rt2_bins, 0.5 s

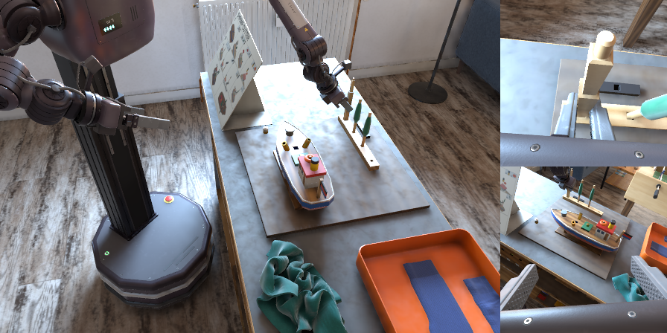R 407 -177 402, 34 79 -52, 94 -21 28, 110. L 581 532 90, 43 49 -76, 75 -66 0, 13. Base. Camera 1008 -626 945, -43 58 -69, 81 59 -1

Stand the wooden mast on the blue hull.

0 128 128 128 128 128 128 0 128 129 153 128 128 128 255 128 128 128
